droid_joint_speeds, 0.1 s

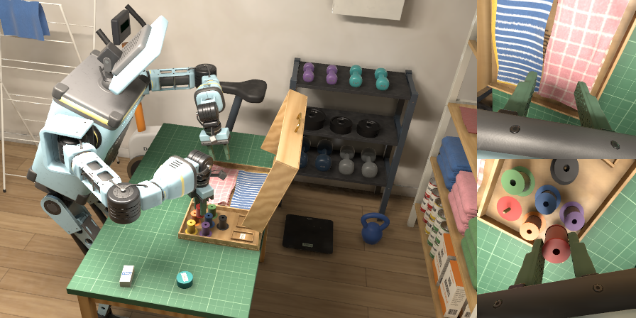R joints 110 45 -88 108 87 -89 18, 482 -206 112, 0 1 -100, 71 -71 -1, 31. L joints 117 25 -90 106 -102 89 -9, 501 71 155, 25 1 -97, -97 0 -25, 50. Torso joints 426. Base. Camera 796 -1520 1280, -11 81 -57, 98 17 4

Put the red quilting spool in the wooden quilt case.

[-0.03, -0.33, 0.03, 0.13, -0.03, -0.05, 0.46, 0.75, 0.00, 0.00, 0.00, 0.00, 0.00, 0.00, 0.00, 0.54, 0.000, 0.000, 0.000, 0.00]
